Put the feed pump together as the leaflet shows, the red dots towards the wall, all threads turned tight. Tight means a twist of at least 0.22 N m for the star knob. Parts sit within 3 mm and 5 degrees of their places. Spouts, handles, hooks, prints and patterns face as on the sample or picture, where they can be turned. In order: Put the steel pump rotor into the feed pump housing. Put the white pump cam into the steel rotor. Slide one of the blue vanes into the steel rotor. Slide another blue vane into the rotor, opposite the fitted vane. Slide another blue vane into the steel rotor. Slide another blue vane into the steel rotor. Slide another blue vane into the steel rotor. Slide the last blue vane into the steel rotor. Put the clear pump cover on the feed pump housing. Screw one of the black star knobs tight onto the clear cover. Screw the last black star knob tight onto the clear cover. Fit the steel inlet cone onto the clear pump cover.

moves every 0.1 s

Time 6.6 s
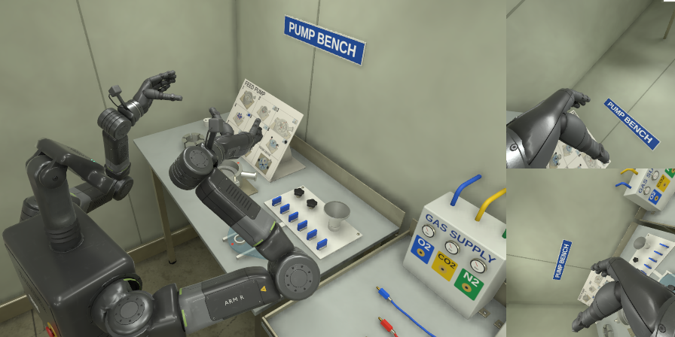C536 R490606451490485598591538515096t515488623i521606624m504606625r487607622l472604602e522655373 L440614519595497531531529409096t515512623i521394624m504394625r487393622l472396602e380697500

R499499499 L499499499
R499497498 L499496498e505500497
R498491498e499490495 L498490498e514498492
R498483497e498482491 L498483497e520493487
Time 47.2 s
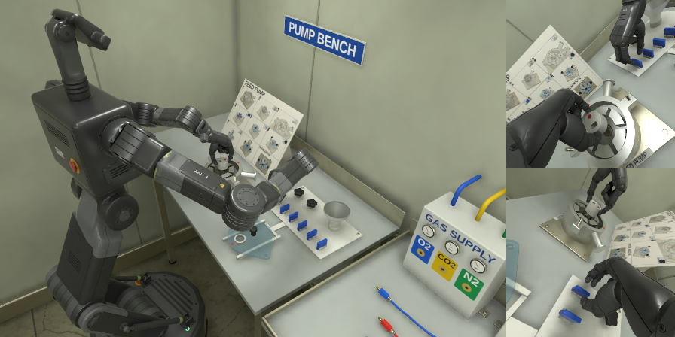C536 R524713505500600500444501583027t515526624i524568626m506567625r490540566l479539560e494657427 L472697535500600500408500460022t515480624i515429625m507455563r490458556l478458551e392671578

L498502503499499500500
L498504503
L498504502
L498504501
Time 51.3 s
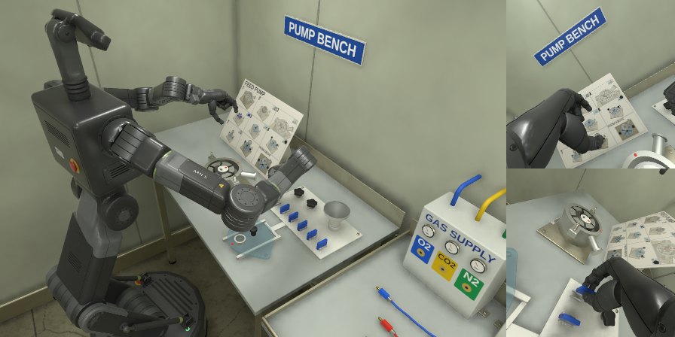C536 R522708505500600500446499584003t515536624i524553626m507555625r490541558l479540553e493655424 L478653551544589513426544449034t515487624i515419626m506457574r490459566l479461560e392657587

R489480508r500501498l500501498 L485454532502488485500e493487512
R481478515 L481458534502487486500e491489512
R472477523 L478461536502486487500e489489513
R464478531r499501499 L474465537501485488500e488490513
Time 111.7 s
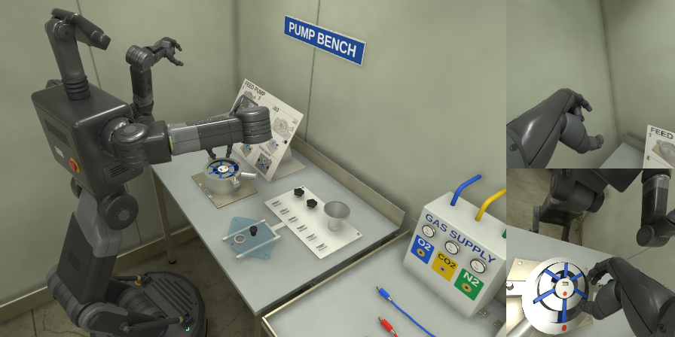C536 R469696545502600501400502494039t515520625i524574626m506574626r490541562l479539556e501625477 L429620604552564556514559420034t515487624i515419626m506457574r490459566l479461560e385674582

R502484490r500500502l500500502
R506487481500499500500
R510491470499498500500r500499501l500500502
R515495459499497500500r500499501l500500502
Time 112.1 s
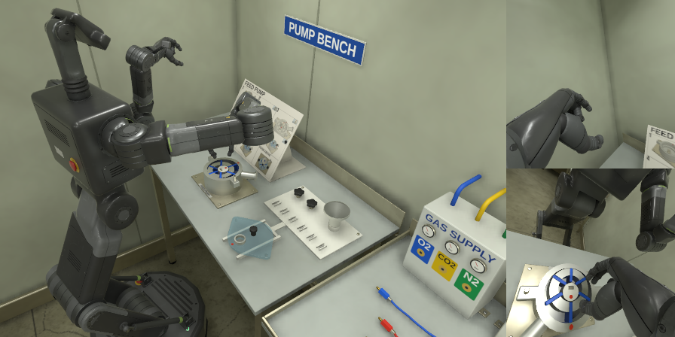C536 R472692538502600501400502493040t515520624i524575626m506575626r490541564l478539558e503623470 L429620604552564556514559420034t515487624i515419626m506457574r490459566l479461560e385674582

R518498450500497500500r500499501
R520499445500497500500r500499501
R520499444499497500500r500500501
R519500445499496500500r500500501
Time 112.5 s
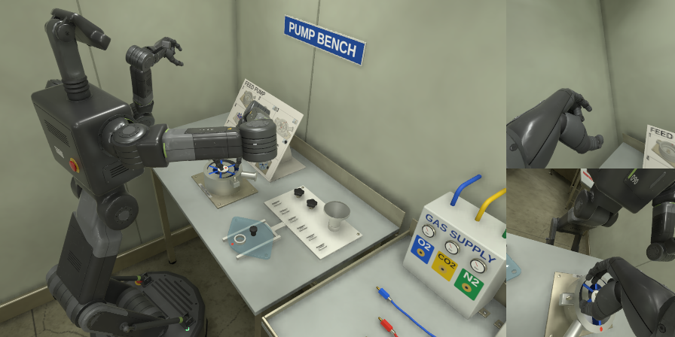C536 R480691517502600501401502489040t515520624i524575626m506575626r490540565l478539559e504623450 L429619604552564556514559420034t515487624i515419626m506457574r490459566l479461560e385674582

R519502446499496500500e493500452
R519506446499497500500
R519509447499497501500
R519512447499497501500
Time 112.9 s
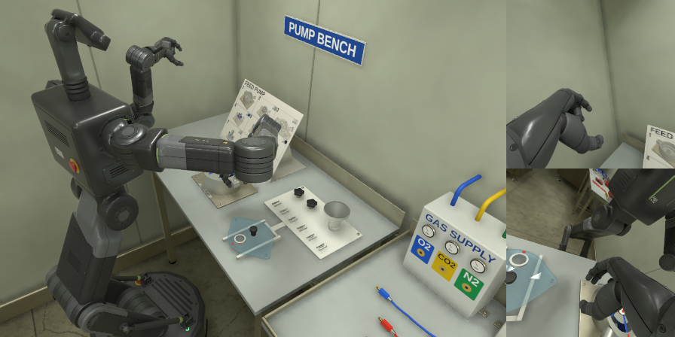C536 R488694495501600501401501484040t515520624i524575626m506575626r490540566l478539559e500625431 L429620604552564556514559420034t515487624i515419626m506457574r490459566l479461560e385674582

R519515447499497500500
R519517447499496500500
R518517449
R517517453499497500500
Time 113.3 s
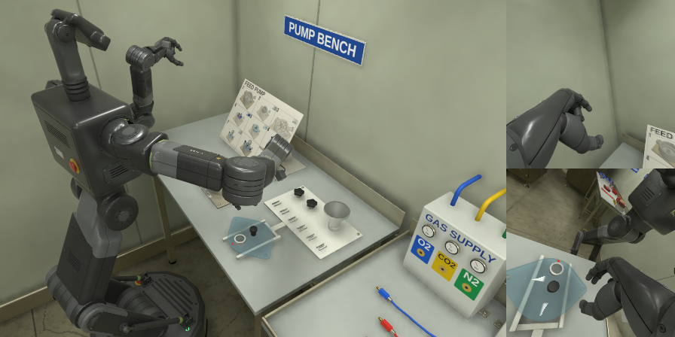C536 R497700474500600500402500480040t515520624i524575626m506575626r490540566l478539559e494629416 L429619604552564556514559420034t515487624i515419626m506457574r490459566l479461560e385674582

R514517460
R509517474500498499500
R504516487
R501510496
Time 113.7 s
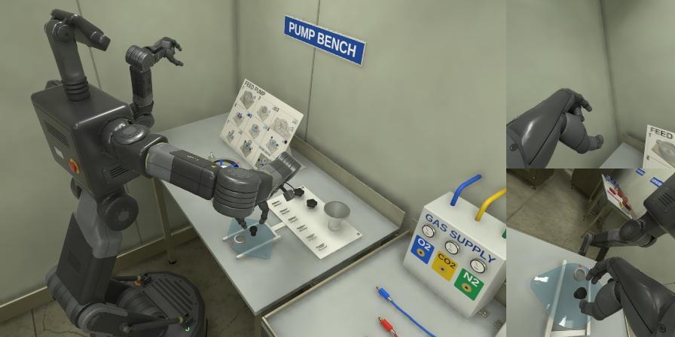C536 R501708462501600500403501477040t515520624i524575626m506575626r490540566l478539559e491630410 L429619604552564557514559420034t515487624i515419626m506457574r490459566l479461560e385674582

hold
hold
hold
hold
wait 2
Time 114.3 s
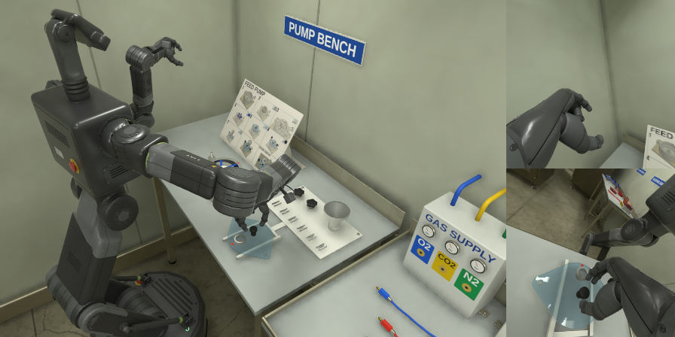C536 R501709462501600500403501477040t515520624i524575626m506575626r490540566l478539559e491631410 L429619604552564557514559420034t515487624i515419626m506457574r490459566l479461560e385674582

R499504501t500504501i500493500m500494500
R500508502499501501500
R500510501t500505500i500493500
R500509501t500506500i500493500m500494500
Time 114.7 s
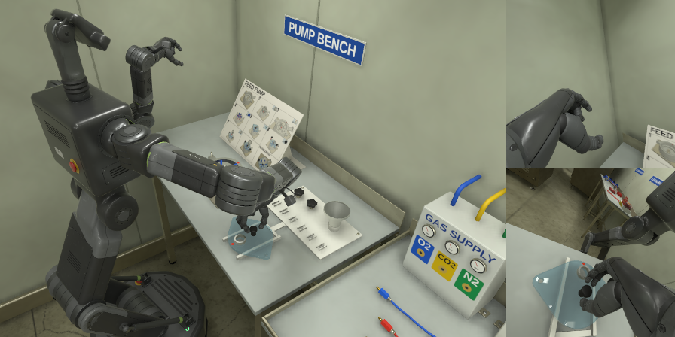C536 R502712462500600499402499478029t515524625i524567626m506569626r490540566l478539559e492631412 L429619604552564557514559420034t515487624i515419626m506457574r490459566l479461560e385674582

Rt500506500i500493500m500494500
Rt500505500i500493500m500494500
Rt500506499i500498499m500494499
Rt500506498i499496498m500497498
Rt502518494i498491496m499493496r500500498l501500498
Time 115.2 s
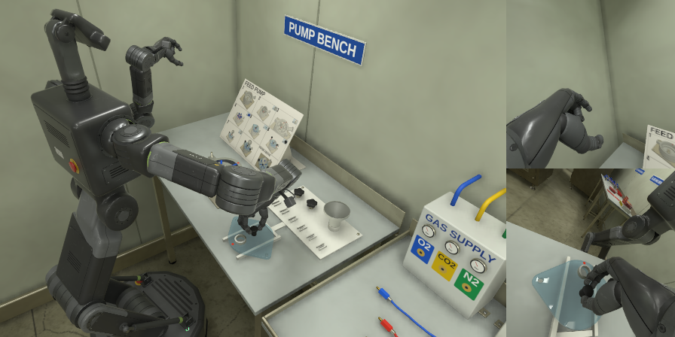C536 R502713462500600499402500478019t515528625i524562625m506563625r490540566l478539559e492631413 L429619604552564557514559420034t515487624i515419626m506457574r490459566l479461560e385674582

Rt503529489i498485495m499488494r500500497
Rt503531488i498484495m499486494l501501497
Rr500500497
Ri497485494r500500497l501500498
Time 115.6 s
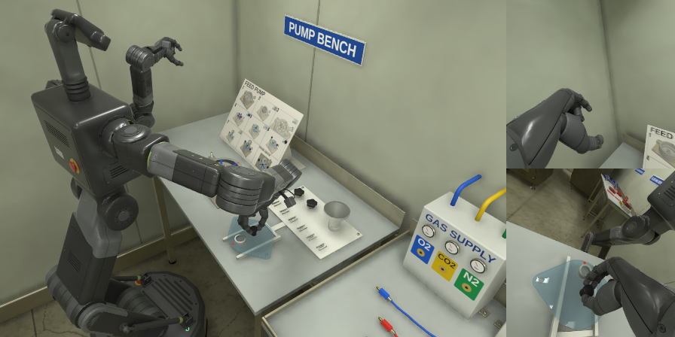C536 R502713462500600499402500478016t515530624i525560625m506563625r490540562l479540556e492631413 L429619604552564557514559420034t515487624i515419626m506457574r490459566l479461560e385674582

Rr500500497l500500498
Rr500500497l500500498
hold
R498492501r500501497l500501498
R498486501500499500500
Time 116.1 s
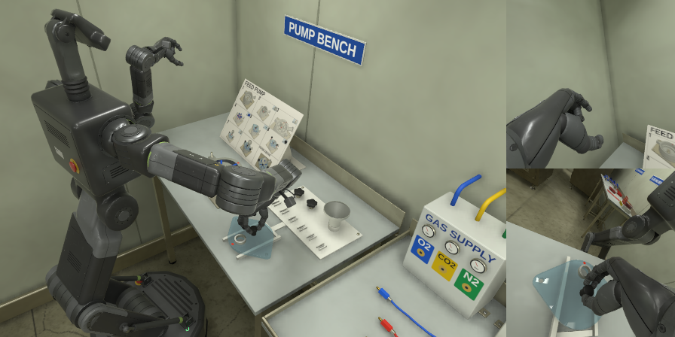C536 R502713462500600499402500478016t515531624i524560625m506563625r490540559l479540554e492631413 L429619604552564557514559420034t515487624i515419626m506457574r490459566l479461560e385674582

R498481503500497500500
R497479505500493500500t504529488r499501498l500501498
R494477511500487500500e505494507
R492475516500480500500e509492514
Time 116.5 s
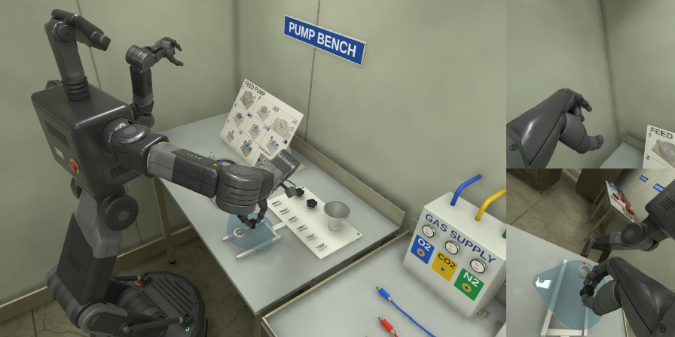C536 R501705464500600500405500469016t515531624i524560625m506563625r490542556l478542551e492630413 L429619604552564557514559420034t515487624i515419626m506457574r490459566l479461560e385674582

R489473522500474500500m500486493r500502499e511490522
R488471525499470500500e513489527
R487470526499468500500
R487472526499467501500
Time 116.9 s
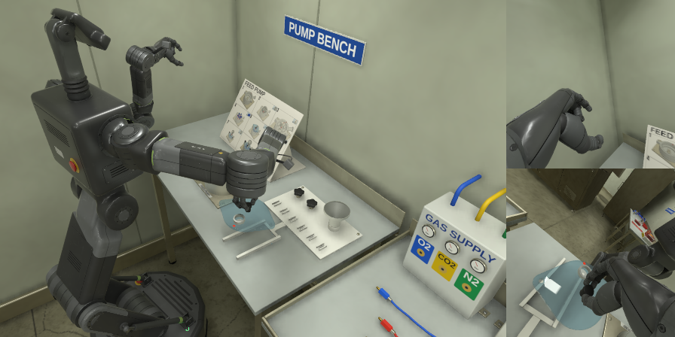C536 R497695474500600499424500435016t515531624i524560625m506563625r490543556l478542551e498626423 L429620604552564557514559420034t515487624i515419626m506457574r490459566l479461560e385675582

R487475526499467501500
R487478526499467500500
R487482526500468500500e508486535
R487486526500468500500e506480536
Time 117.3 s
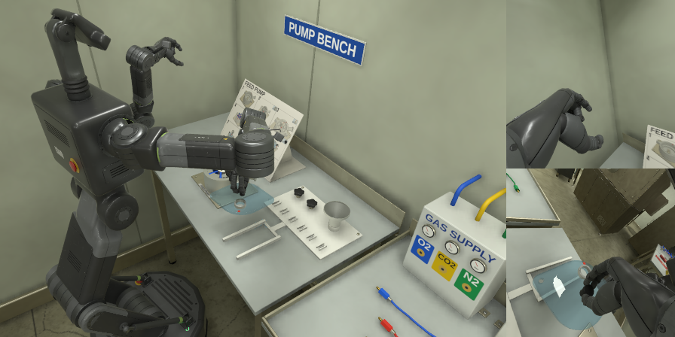C536 R492686484500600498461499408016t515531624i524560625m506563625r490543556l478542551e502621437 L429620604552564557514559420034t515487624i515419626m506457574r490459566l479461560e385674582

R487490526499468500500e504479539
R487493526499467500500e501476541
R487496525499467500500e499480539
R487497525500467500500e498486535
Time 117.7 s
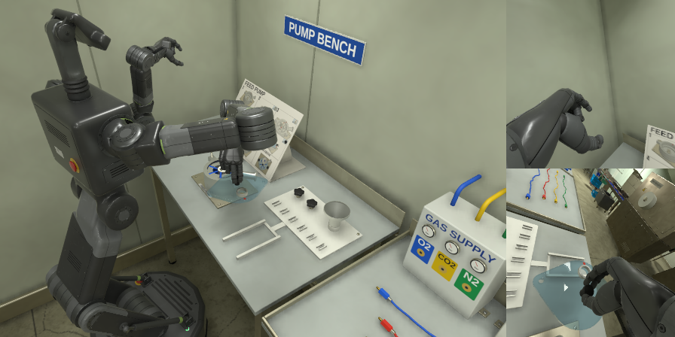C536 R487684494501600497506497400016t515531624i524560625m506563625r490543556l478542551e502612453 L429620604552564557514559420034t515487624i515419626m506457574r490459566l479461560e385674582

R486498525500468500500e496486534
R486498525500468500500e493483535
R487498526500467499500e492484533
R487498526500468499500e493490529
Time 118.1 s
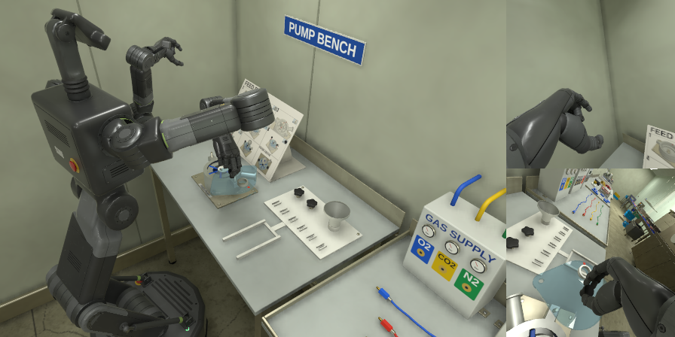C536 R483684505502600498549497413016t515531624i524560625m506563625r490543556l478542551e500606466 L429619604552564557514559420034t515487624i515419626m506457574r490459566l479461560e385674582

R487498526500468499500e494494525
R487497525500467500500e493495522
R487498525500467500500e494495518
R487498525500468499500e494495517
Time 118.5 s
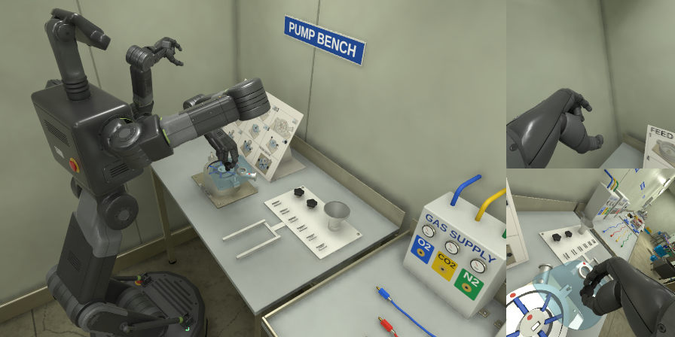C536 R478684515504600499582496443016t515531624i524560625m506563625r490543556l478542551e497604476 L429620604552564557514559420034t515487624i515419626m506457574r490459566l479461560e385674582

R487498526500468499500e494495515
R487497525500468499500e494494512
R487498525501468500500e496495507
R488498524501469500500e497495504
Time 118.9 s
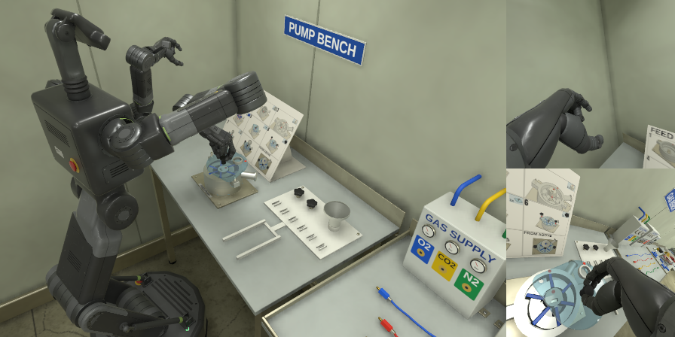C536 R473684526504600501599496485016t515531624i524560625m506563625r490543556l478542551e495602481 L429619604552564556514559420034t515487624i515419626m506457574r490459566l479461560e385674582

R489499521501472500500e499500501
R491499516500478499500e503506499
R494500511500484499500e502506499
R496502507501490500500e500503500
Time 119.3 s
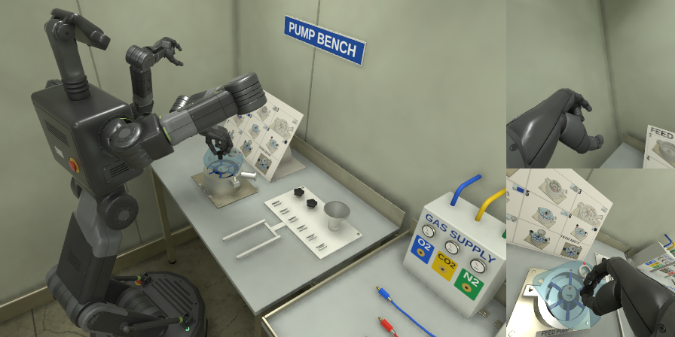C536 R470684533505600502598495517016t515531624i524560625m506563625r490543556l478542551e495603481 L429620604552564557514559420034t515487624i515419626m506457574r490459566l479461560e385674582

R497504504501495500500
R498505501
R499506500500499500500
R499506499
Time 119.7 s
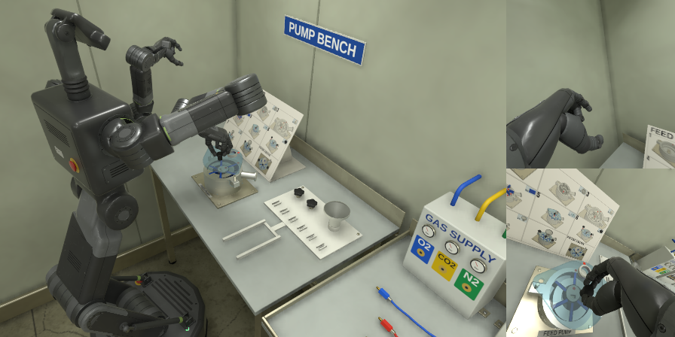C536 R469687534504600503597495522016t515531624i524560625m506563625r490543556l478542551e496605482 L429620604552564556514559420034t515487624i515419626m506457574r490459566l479461560e385674582

R499504499
hold
hold
hold
